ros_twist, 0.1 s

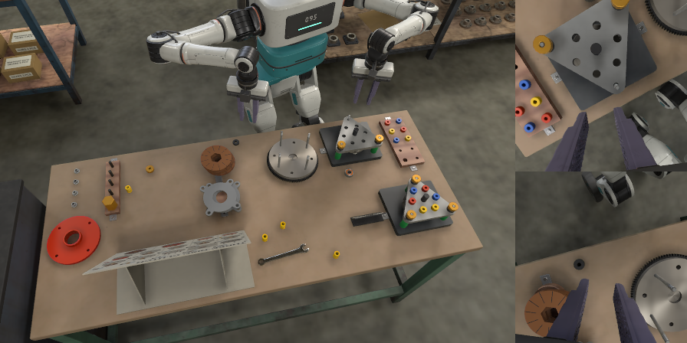R 329 -343 162, 0 0 -100, 63 78 0, 36. L 441 68 163, 0 0 -100, -60 -80 0, 37. Base. Camera 1119 -705 1157, -48 24 -84, 45 89 0

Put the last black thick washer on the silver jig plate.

right_twist: {linear: {x: -0.037, y: -0.049, z: -0.029}, angular: {x: 0.00, y: 0.00, z: 0.00}}
right_gripper: {position: 0.036}
left_twist: {linear: {x: 0.000, y: 0.000, z: 0.000}, angular: {x: 0.00, y: 0.00, z: 0.00}}
left_gripper: {position: 0.037}
cmd_vel: {linear: {x: 0.000, y: 0.000}, angular: {z: 0.00}}
